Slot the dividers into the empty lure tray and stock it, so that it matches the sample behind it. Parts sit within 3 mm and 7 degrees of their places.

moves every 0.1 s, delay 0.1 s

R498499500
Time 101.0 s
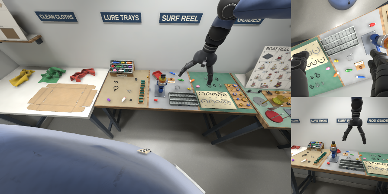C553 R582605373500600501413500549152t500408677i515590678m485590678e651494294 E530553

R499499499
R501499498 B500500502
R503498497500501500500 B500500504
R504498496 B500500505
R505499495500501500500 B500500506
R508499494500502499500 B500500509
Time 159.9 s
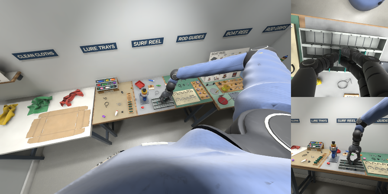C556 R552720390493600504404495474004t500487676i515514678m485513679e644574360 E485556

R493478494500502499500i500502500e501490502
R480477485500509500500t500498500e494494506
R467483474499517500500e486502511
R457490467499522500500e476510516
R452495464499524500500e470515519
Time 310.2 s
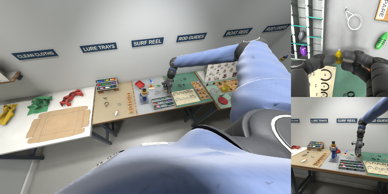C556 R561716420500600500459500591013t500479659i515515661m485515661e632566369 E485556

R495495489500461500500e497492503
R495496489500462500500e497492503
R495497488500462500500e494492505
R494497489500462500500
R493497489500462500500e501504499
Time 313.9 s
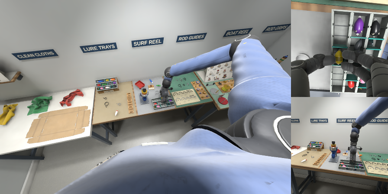C556 R550725399499600500522500402013t500479659i515515661m485515660e627568373 E485556

Rt500496500i500505500m500505500
R499497498t500492500i500510500m500511500
R498486497i500511500m500515500
R496476492500499499500m500510500
R489475477500494499500m500504500
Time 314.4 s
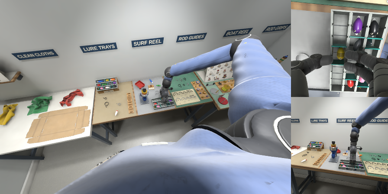C556 R549721398499600500522500402032t500471659i515525661m485527660e629565372 E485556

R480481460500490500500e496493503
R474489450500487500500
R471494444499486500500
R469498443499486500500
R467499445500485500500e473510513
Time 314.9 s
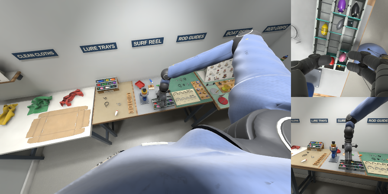C556 R537714375500600500542500409036t500470659i515528661m485528660e623565376 E485556

R460499452500485500500e460510518
R452499459499486500500e449513520
R444499470499486500500e441514520
R439498481500485500500e436511519
R436498492500485500500e434506517
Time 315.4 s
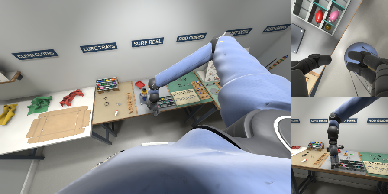C556 R512714353500600500566500425036t500470659i515528661m485528660e593571387 E485556

R436499499499486500500e436504513
R437499502499486500500e439503509
R437498502500486500500e440502506
R436498502501486501500e441501503
R435499502501485501500
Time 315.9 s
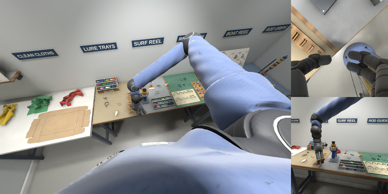C556 R478714353500600499584499445036t500470659i515528661m485528660e557573391 E485556

R436498502500486500500
R437498502500486500500
R439500501500486501500e446501492
R444501501501488501500e451499491
R452502501501489501500
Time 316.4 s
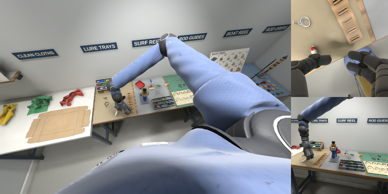C556 R444715355501600499595499470036t500470659i515528661m485528660e526573388 E485556

R462505501500491501500
R475509500500494501500
R486512500501497501500
R493509499
R497504499
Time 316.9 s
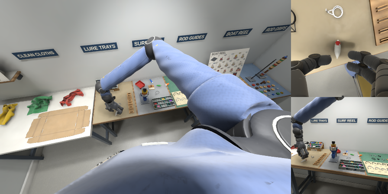C556 R429720356500600499598500482036t500470659i515528661m485528660e515576384 E485556

hold
hold
hold
R499509503t500508500i500494500m500495500
R499518506
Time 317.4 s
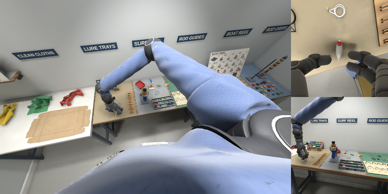C556 R428722357500600500598500481034t500471659i515528661m485528660e514578384 E485556

R500519505m500495500
R500515502500499500500i500494500m500495500
R500509500i500494500m500495500
R499504499t500501500m500495500
R499501499t500503500i500494500m500495500
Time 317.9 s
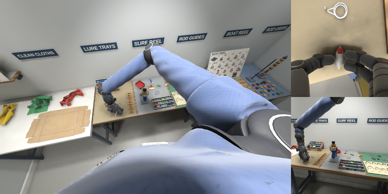C556 R428729358500600500598500482018t500478659i515518661m485520660e514582382 E485556

Rt500504500i500494500m500495500
Ri500494500m500495500
Rt500501499i500494499m500495499
Ri500498499m500499500
Rt500504497i500496497m500498498
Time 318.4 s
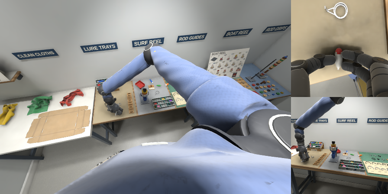C556 R428729359500600500598500482012t500479660i515514662m485515661e514582382 E485556

Rt500507496i500495497m500497498
Rt500508496i500493496m500495497
R500497499
R500496499t500509496i500492496m500494498
R499494499
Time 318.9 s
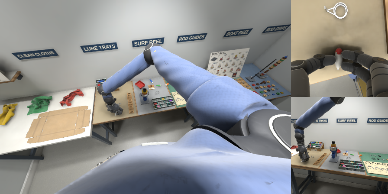C556 R429729359500600500598500482012t500480659i515514661m485515660e514582382 E485556

R499492499
R500485499
R502478499500502500500
R511475499500513500500
R522476499500525499500e527494509
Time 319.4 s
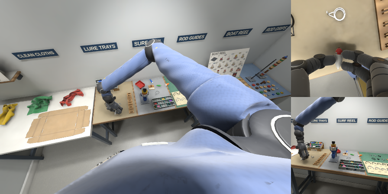C556 R431720358499600500597500474012t500480659i515514661m485515661e519578385 E485556

R531482499500533499500e535500509
R536489498500536499500e541506508
R539495498500537499500e543511506
R539497498500538499500e544512504
R539499497500538499500e544514502
